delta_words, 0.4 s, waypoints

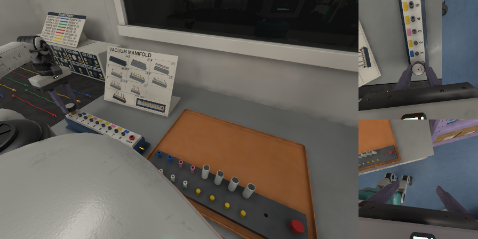R 386 121 -166, 0 100 0, 66 0 -75, 128. L -485 416 541, 0 100 0, -42 0 -91, 41. Base. Head 49 42. Camera 526, 0 67 74, 100 0 0

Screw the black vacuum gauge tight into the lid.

R right 0 L cw 1 open 11 B500500500 E500500
